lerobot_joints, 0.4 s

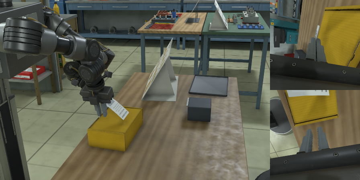R joints 103 34 -118 106 -52 8 -103, 519 -188 178, 3 27 -96, 100 -10 0, 14. L joints 55 8 -81 115 -56 -90 -137, 499 -60 177, 82 -30 -49, -50 5 -87, 0. Torso joints 794. Base. Camera 896 -1258 726, -20 90 -37, 98 21 -3
{"right_j1.pos": 102.7, "right_j2.pos": 34.4, "right_j3.pos": -117.5, "right_j4.pos": 106.3, "right_j5.pos": -52.2, "right_j6.pos": 8.1, "right_j7.pos": -102.5, "right_grip.pos": 13, "left_j1.pos": 55.0, "left_j2.pos": 7.6, "left_j3.pos": -80.7, "left_j4.pos": 115.2, "left_j5.pos": -56.0, "left_j6.pos": -90.1, "left_j7.pos": -136.6, "left_grip.pos": 0, "t1.pos": 794.3, "forward.pos": 0.0, "left.pos": 0.0, "turn_left.pos": 0.0}

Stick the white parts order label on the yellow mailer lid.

{"right_j1.pos": 102.7, "right_j2.pos": 34.4, "right_j3.pos": -117.5, "right_j4.pos": 106.4, "right_j5.pos": -52.3, "right_j6.pos": 8.1, "right_j7.pos": -102.4, "right_grip.pos": 13, "left_j1.pos": 64.7, "left_j2.pos": 5.7, "left_j3.pos": -97.9, "left_j4.pos": 111.9, "left_j5.pos": -53.7, "left_j6.pos": -87.2, "left_j7.pos": -120.4, "left_grip.pos": 0, "t1.pos": 794.3, "forward.pos": 0.0, "left.pos": 0.0, "turn_left.pos": 0.0}
